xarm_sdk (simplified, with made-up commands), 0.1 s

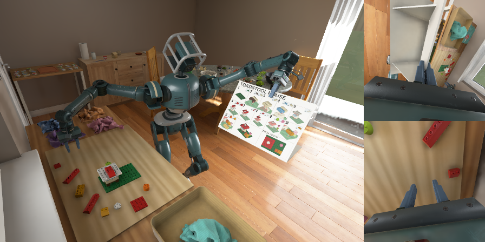R 124 -721 98, 0 0 -100, 26 -97 0, 41. L 542 279 430, 13 -48 -87, 24 -83 50, 3. Base. Camera 1205 -594 828, -77 40 -50, 44 90 3
right.set_servo_cartesian([123.9, -720.7, 98.5, -179.8, 0.1, 15.1])
right.set_gripper_position(320)
left.set_servo_cartesian([541.6, 278.9, 430.0, 150.1, 0.1, 15.7])
left.set_gripper_position(22)
base.move(0.0, 0.0, 0.0)

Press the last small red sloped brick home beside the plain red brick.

right.set_servo_cartesian([124.2, -724.8, 98.1, -179.9, 0.1, 15.2])
left.set_servo_cartesian([541.3, 278.9, 431.0, 149.8, 0.1, 15.7])
left.set_gripper_position(0)
